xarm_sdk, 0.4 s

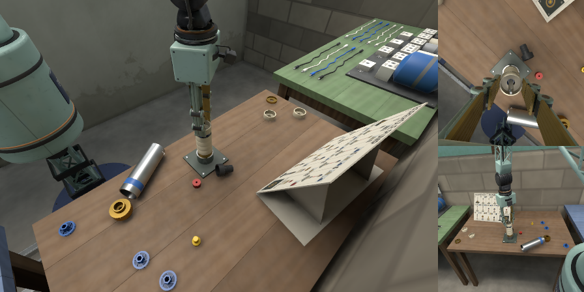R 406 -511 179, -1 0 -100, -80 -59 0, 51. Camera 136 -888 584, 44 50 -74, 75 -67 0
arm.set_servo_cartesian([406.1, -510.9, 178.6, 179.8, 0.5, -53.5])
arm.set_gripper_position(245)

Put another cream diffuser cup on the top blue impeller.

arm.set_servo_cartesian([405.9, -510.5, 163.3, 179.8, -0.1, -53.5])
arm.set_gripper_position(204)
